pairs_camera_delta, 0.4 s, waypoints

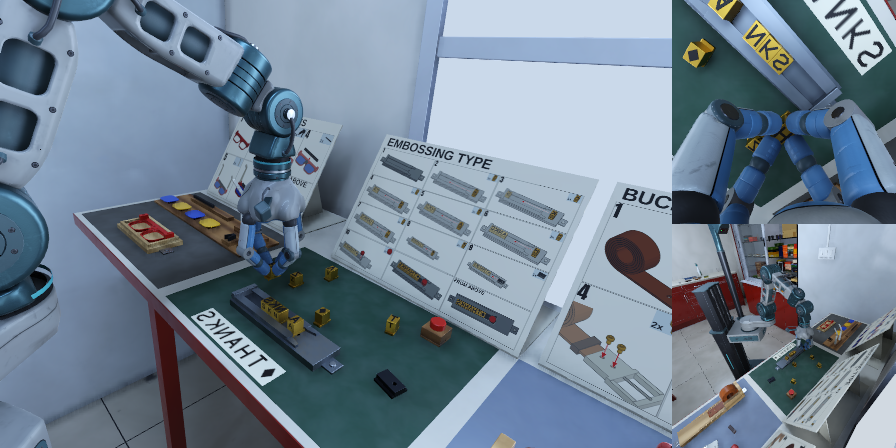R -112 70 687, -6 92 38, -71 -31 63, 11, tips 0 -16 155, 16 0 155, 0 14 154, -17 0 155. Base. Camera 401, 7 -92 -38

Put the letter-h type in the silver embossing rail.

position x=+57 y=+40 z=-86 rotation rx=-0.3 ry=+0.0 rz=+0.0 grip=-11 thumb thumb_x=+0 thumb_y=+7 thumb_z=-3 index index_x=-13 index_y=+0 index_z=-8 middle middle_x=+0 middle_y=-9 middle_z=-5 ring ring_x=+14 ring_y=+0 ring_z=-7 | base forward=+0 left=+0 turn_left=+0.0
